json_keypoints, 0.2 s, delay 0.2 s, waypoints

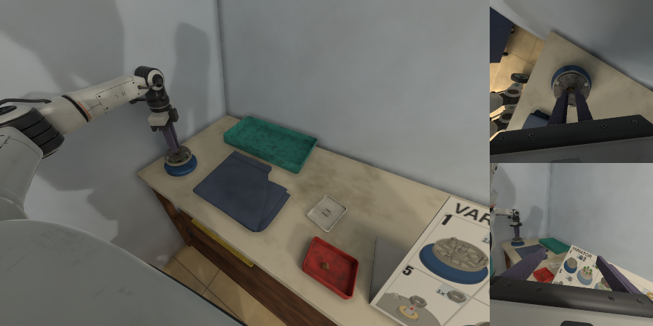R 208 -379 349, 84 53 -13, 53 -85 2, 128. L 501 519 100, 0 0 -100, 87 49 0, 18. Base. Head 26 44. Camera 144 36 528, 65 31 -69, 44 -90 0
{"right": {"points": [106.8, -442.5, 365.1, 168.0, -316.7, 348.0, 247.0, -441.8, 350.6]}, "left": {"points": [501.0, 518.4, 220.2, 517.9, 527.9, 100.3, 484.7, 509.4, 100.2]}, "base": [0.0, 0.0, 0.000], "head": [0.452, 0.767]}

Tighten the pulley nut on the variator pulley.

{"right": {"points": [106.0, -443.2, 365.1, 167.2, -317.3, 348.0, 246.2, -442.4, 350.6]}, "left": {"points": [501.3, 518.7, 220.1, 514.2, 513.7, 100.1, 489.0, 523.5, 100.1]}, "base": [0.2, -0.1, 0.000]}
